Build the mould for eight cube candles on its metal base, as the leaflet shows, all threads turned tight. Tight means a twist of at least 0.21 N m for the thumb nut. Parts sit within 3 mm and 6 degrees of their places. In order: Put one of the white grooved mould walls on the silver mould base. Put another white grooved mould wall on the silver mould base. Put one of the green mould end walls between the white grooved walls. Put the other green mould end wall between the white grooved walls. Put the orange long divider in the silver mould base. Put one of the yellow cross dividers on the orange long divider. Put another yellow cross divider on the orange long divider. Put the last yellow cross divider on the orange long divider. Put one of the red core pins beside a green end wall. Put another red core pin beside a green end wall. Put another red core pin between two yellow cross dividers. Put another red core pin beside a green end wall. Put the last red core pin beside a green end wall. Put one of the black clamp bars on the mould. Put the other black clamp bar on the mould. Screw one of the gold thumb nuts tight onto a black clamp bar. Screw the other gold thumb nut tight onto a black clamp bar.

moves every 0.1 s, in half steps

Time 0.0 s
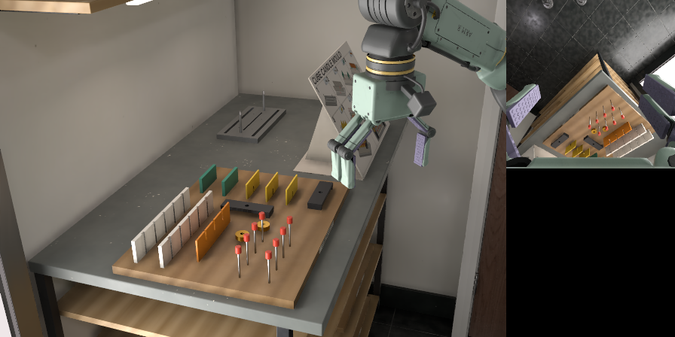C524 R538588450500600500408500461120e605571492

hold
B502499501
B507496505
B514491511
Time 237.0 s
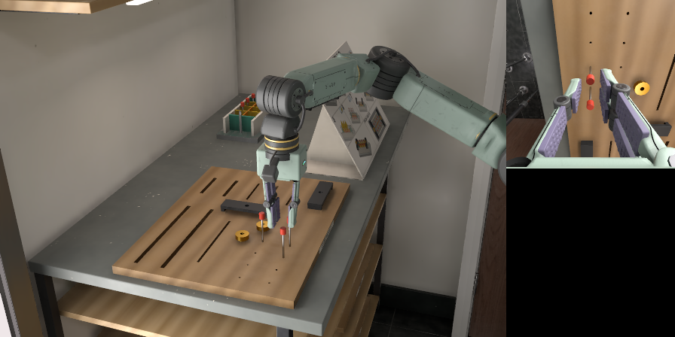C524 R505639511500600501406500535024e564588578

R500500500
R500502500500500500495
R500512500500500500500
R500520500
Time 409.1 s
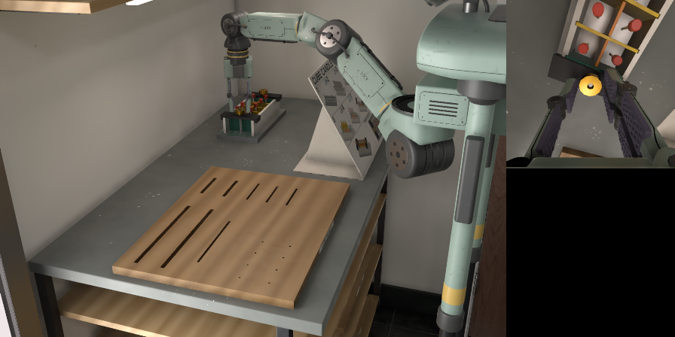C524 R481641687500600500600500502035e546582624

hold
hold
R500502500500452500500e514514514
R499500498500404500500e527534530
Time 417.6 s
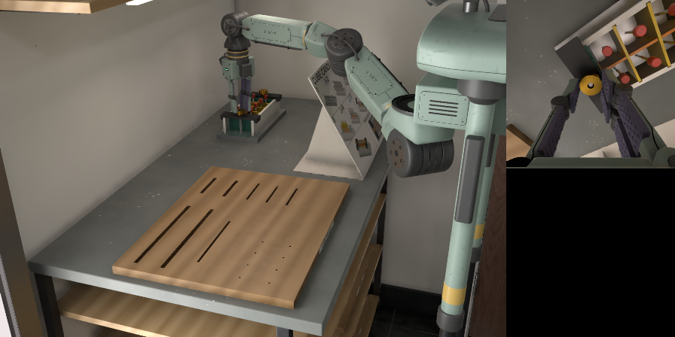C524 R481641687500600501586500551028e552589631

R500502500500610500500
R500502500498608501500e498504501
R500502500498608501500
R500502500500608500500
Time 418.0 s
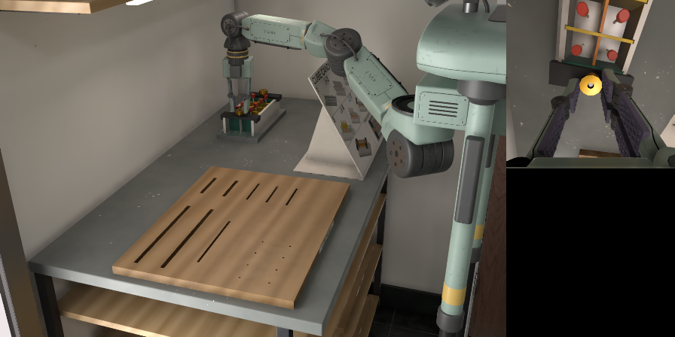C524 R481641687500600500598500482028e551589630

R500502500500610500500e501502502
R500502500500606500500
R500502500500606500500
R500502500500608500500e499504503
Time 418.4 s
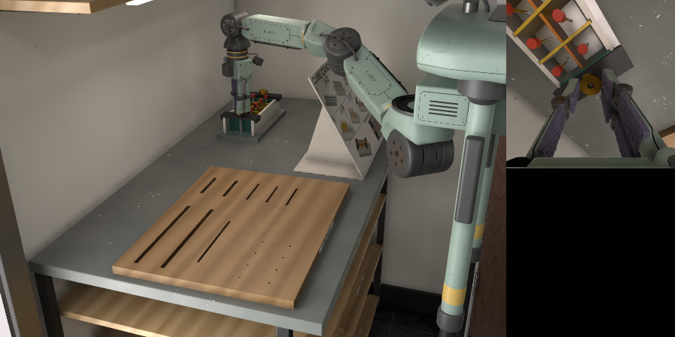C524 R481641687500600501545500411028e551588630

R500502500500608500500
R500502500498606501500
R500502500498600501510
R500500500500564500507
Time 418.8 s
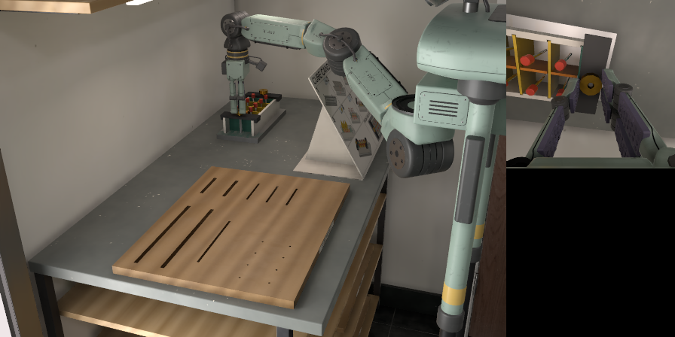C524 R481641687500600500479500402028e550589630

R500500500500522500500
hold
R500500500500494500500
R500500500500458500500
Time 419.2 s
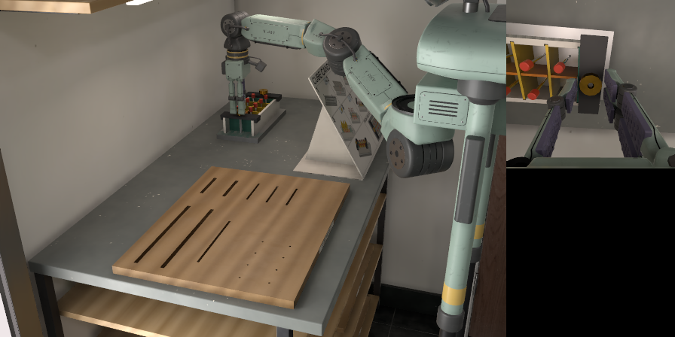C524 R481641687500600500475500403035e550588630

R500498500500418500500
R500498500500402500500
R500500500500402500500
R500500500500400500500
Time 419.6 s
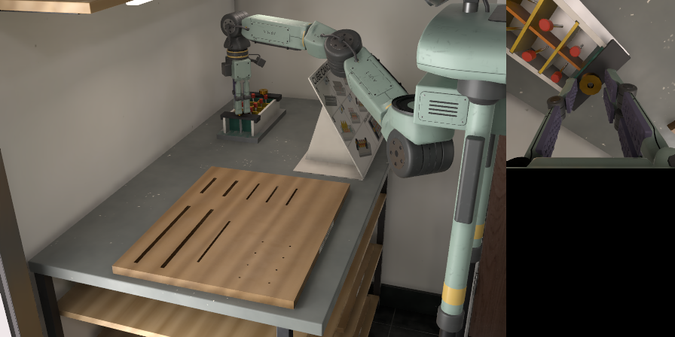C524 R481641687500600500544500410035e551590631

R500500500500398500500
R500500500500398500500
R500500500500400500500
R501500502500398500500
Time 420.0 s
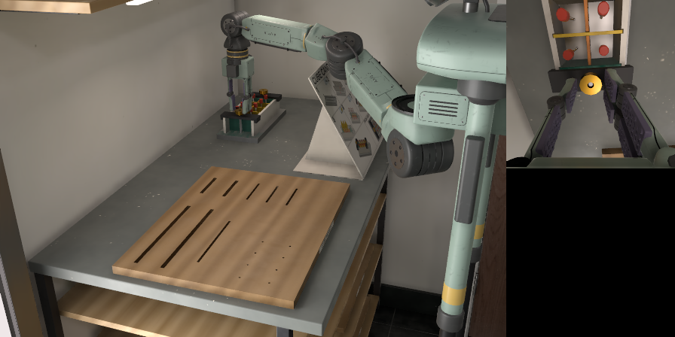C524 R481641687500600500594500467035e552591632

R500500500500406500500
R500500500500442500500
R500500500500480500500
hold
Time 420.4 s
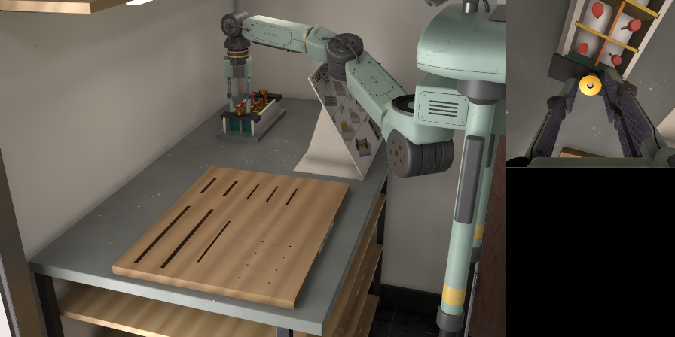C524 R481641687500600500600500502035e552592632

hold
hold
Re498488494
Re495474487
Re492470484
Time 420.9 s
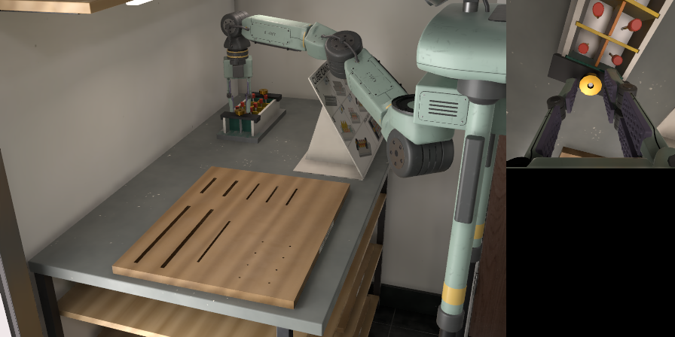C524 R481641687500600500600500502036e551590631

Re490474485
Re489476483
R500500500e487478482
Re487480482
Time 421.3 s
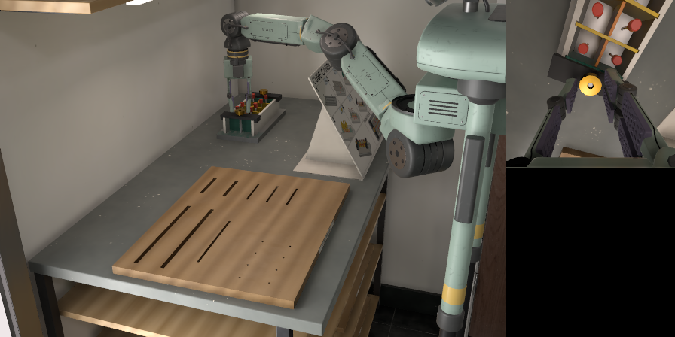C524 R481641687500600500600500502036e549584627

Re485480482
Re485482482
hold
hold
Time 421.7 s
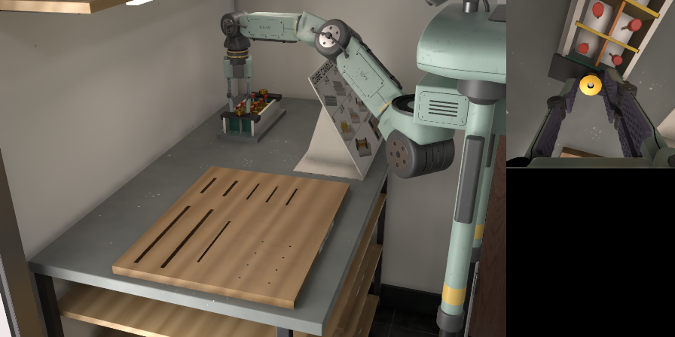C524 R481641687500600500600500502036e546581624

hold
R502502499500452500500e514512514
R499502498500402500500e527534530
R500500500500384500500e530548538
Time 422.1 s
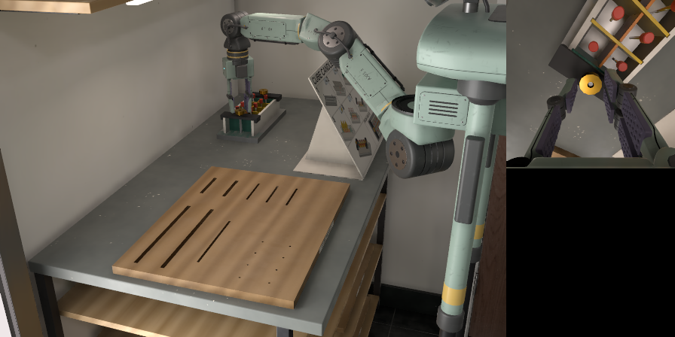C524 R481641687500600500596500527036e549585627

R501498502500386500500e520540529
R501498502500386500500
R500500500500384500500
R500506500500382500500
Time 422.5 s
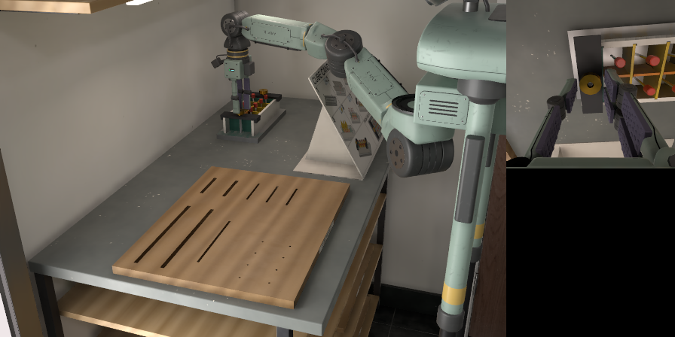C524 R481641687500600500533500595035e551590631

R500508500500392500465
R500506500500434500500
R499502498500474500500
hold
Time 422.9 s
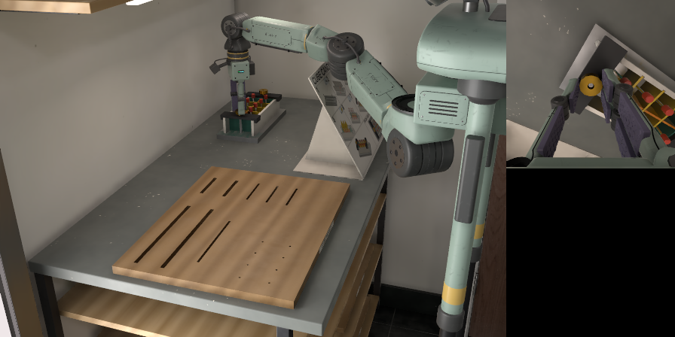C524 R481642687500600500481500598029e552592632

R498500501
hold
hold
hold
R498500501500546500500
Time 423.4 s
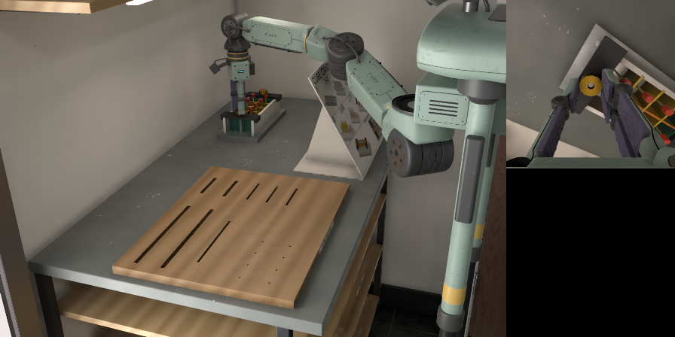C524 R481642687500600500481500598028e552592632

R498500501500594500500
R498500501500614500500
R498500501500612500500
R499500503501612502500
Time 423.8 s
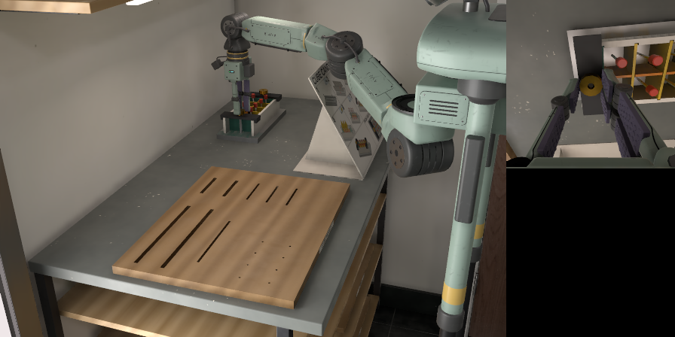C524 R481642687500600500544500590028e551591632

R499500503501614502500
R501500502500614500500
R501500502500612500500
R501500502500614500500
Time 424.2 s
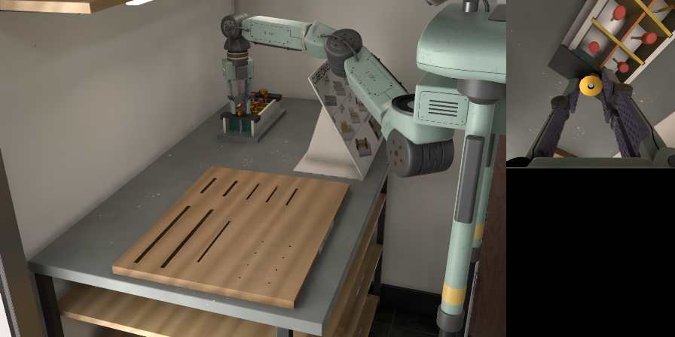C524 R481642687500600500599500516028e551589631

R501500502500604500500
R501500502500566500500
hold
R500500500500496500500
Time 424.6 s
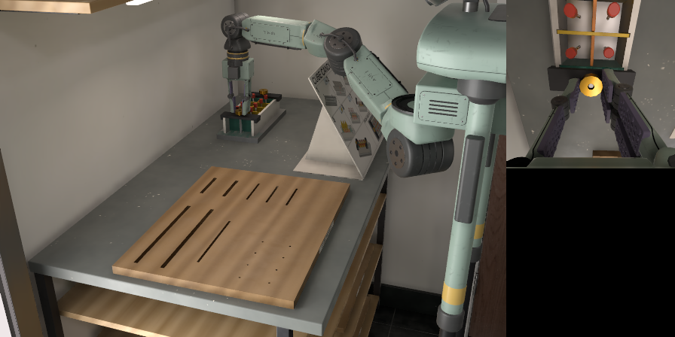C524 R481642687499600500595500468028e551588630

R500500500500494500500
hold
hold
hold
R500500500500532500500e502508506
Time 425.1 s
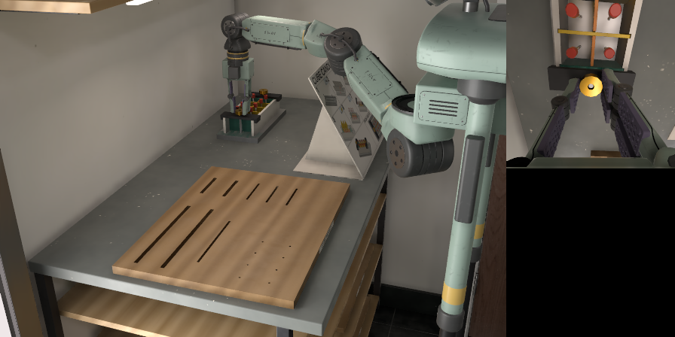C524 R481642687499600500595500470028e551589630

R500500500499568498500
R500500500499582498500
R500500500500582500500
R500500500500584500500e503502501
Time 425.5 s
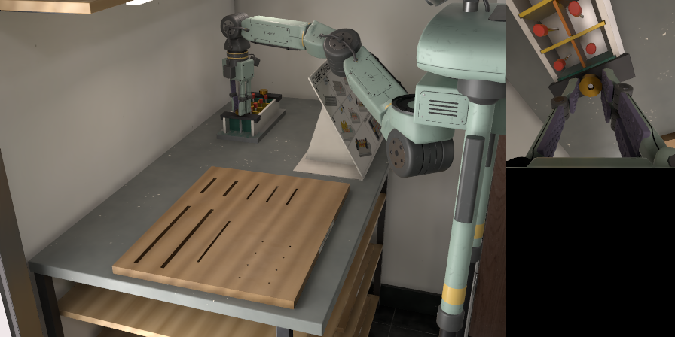C524 R481642687500600500572500430029e551589630

R500500500500582500500
R500500500500584500500
R500500500500584500500
R500500500500582500500
